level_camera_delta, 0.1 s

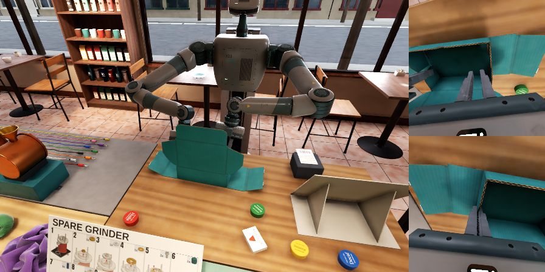R -121 718 819, -10 92 -39, 97 0 -25, 2. L 81 659 792, -21 93 -30, 96 13 -26, 19. Base. Camera 756, 0 56 83, 100 1 0

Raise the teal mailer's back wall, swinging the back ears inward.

R501505502502500500498 L545488518473496493526 B500500500
